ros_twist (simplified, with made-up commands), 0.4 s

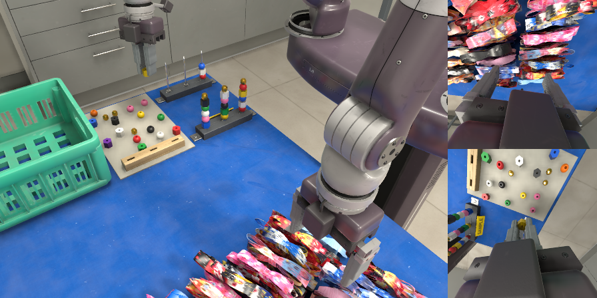R 378 -417 120, 8 12 -99, 52 -85 -6, 17. L 373 179 107, 0 0 -100, 0 -100 0, 94. Base. Camera 650 329 566, -41 -61 -68, -83 56 0

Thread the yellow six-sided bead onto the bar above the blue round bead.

right_twist: {linear: {x: -0.225, y: -0.037, z: 0.058}, angular: {x: 0.06, y: 0.05, z: 0.05}}
right_gripper: {position: 0.000}
left_twist: {linear: {x: 0.000, y: 0.000, z: 0.000}, angular: {x: 0.00, y: 0.00, z: 0.00}}
left_gripper: {position: 0.094}
cmd_vel: {linear: {x: 0.000, y: 0.000}, angular: {z: 0.000}}
